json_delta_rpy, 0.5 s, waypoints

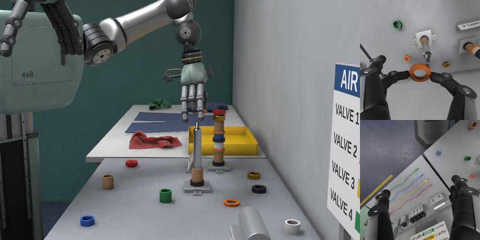R 433 -218 438, 0 0 -100, 0 100 0, 126, tips 0 -75 145, 23 74 147, 0 74 147, -23 74 147. L 450 305 243, 16 5 -99, -32 95 -1, 38, tips 0 28 129, 23 -77 145, 0 -27 131, -23 -78 145. Base. Camera 1152 -734 445, -59 79 -18, 80 60 0

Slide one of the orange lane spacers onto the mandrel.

{"right": {"position": {"x": 0.9, "y": -0.1, "z": -0.3}}, "left": {"position": {"x": -18.0, "y": 10.4, "z": 0.3}, "rotation": {"roll": 0.2, "pitch": 0.7, "yaw": 1.5}, "grip": 0.18, "thumb": {"thumb_x": 0.0, "thumb_y": -4.0, "thumb_z": -1.1}, "index": {"index_x": 0.0, "index_y": 0.4, "index_z": 0.2}, "middle": {"middle_x": 0.0, "middle_y": 6.2, "middle_z": -1.9}, "ring": {"ring_x": 0.0, "ring_y": -0.3, "ring_z": -0.1}}}
